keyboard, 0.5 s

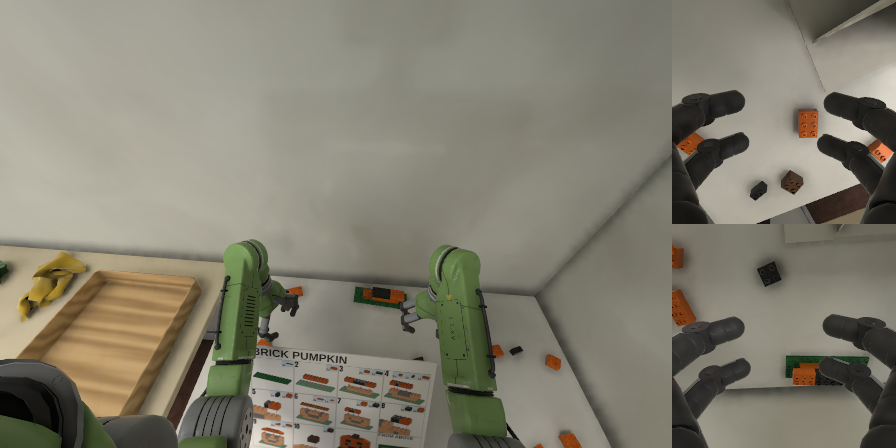R 235 670 318, 0 100 0, -99 0 13, 55, tips 18 -35 135, 18 35 135, -18 35 135, -18 -35 135. L -154 712 347, 19 97 -13, -53 -1 -85, 55, tips 18 36 136, 18 -36 135, -18 -35 135, -18 35 135. Base. Camera 1611, 0 69 73, 100 0 0

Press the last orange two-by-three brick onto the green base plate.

B -11 60 2.0
